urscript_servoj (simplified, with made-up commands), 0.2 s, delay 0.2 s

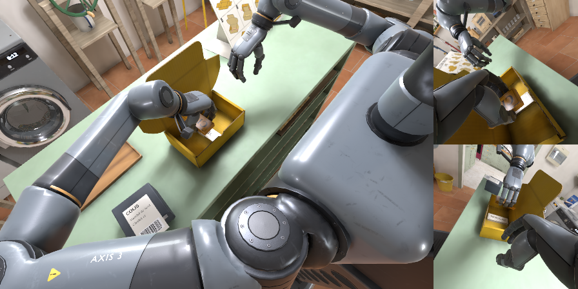R joints 10 64 0 135 98 -83 -16, 412 -189 139, -15 5 -99, 35 94 -1, 34, tips 17 21 124, 26 72 125, 6 72 125, -15 72 121. L joints 78 74 -83 118 -68 43 137, 413 35 119, 8 0 -100, 0 100 0, 39, tips 17 -18 123, 26 -74 124, 6 -74 124, -15 -74 121. Torso joints 646. Base. Camera 99 252 646, 38 -31 -87, -74 -67 -8
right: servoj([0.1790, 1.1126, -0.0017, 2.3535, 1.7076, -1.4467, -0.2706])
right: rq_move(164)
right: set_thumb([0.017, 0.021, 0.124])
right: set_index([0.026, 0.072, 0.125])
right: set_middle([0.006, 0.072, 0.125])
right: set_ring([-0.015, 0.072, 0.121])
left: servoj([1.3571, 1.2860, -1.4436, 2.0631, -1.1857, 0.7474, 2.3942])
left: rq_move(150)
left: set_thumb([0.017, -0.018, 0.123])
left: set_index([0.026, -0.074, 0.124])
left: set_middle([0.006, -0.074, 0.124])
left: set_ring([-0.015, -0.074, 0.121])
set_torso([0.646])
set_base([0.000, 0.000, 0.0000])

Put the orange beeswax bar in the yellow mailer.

right: servoj([0.1775, 1.1123, -0.0005, 2.3545, 1.7079, -1.4461, -0.2705])
right: rq_move(163)
left: servoj([1.2947, 1.1241, -1.5301, 1.9754, -1.3378, 0.6260, 2.4532])
left: rq_move(189)
left: set_thumb([0.019, -0.042, 0.117])
left: set_index([0.025, -0.060, 0.121])
left: set_middle([0.006, -0.067, 0.122])
left: set_ring([-0.015, -0.071, 0.120])
set_base([0.000, 0.000, -0.0002])
